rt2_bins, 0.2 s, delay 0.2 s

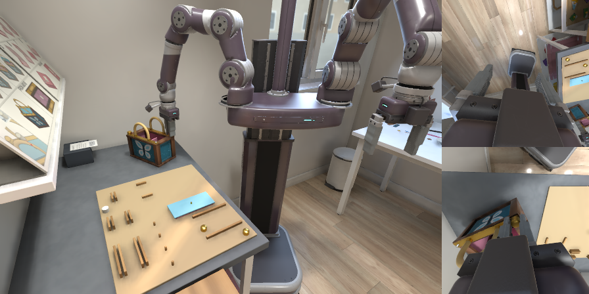R -88 -480 140, 1 0 -100, 75 66 0, 20. L 425 163 325, 0 0 -100, 0 -100 0, 94. Base. Camera 923 -259 578, -89 2 -45, 1 100 1

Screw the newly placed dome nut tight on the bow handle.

0 128 128 128 128 128 90 159 128 128 128 128 128 128 0 128 128 128
